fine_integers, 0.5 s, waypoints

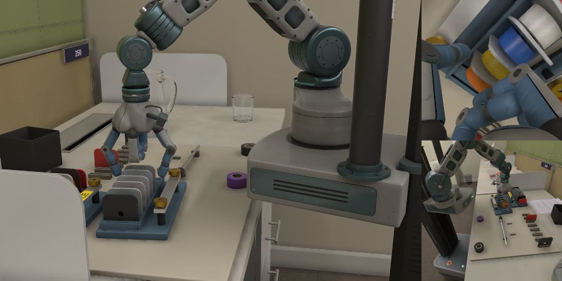R 434 144 86, 0 0 -100, 91 40 1, 81, tips 0 -50 157, -17 0 123, 0 50 158, 22 0 94. Base. Camera -241 1024 480, 47 -84 -29, -87 -48 -1
43377,14418,8572,17141,26303,92,8094,0,-4980,15742,-1738,0,12253,0,5014,15780,2249,0,9431,0,0,0

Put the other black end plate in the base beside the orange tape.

45707,11426,11834,17307,26190,72,8062,0,-5042,15785,-2460,0,11043,0,5031,15783,2319,0,9840,-1,0,-1
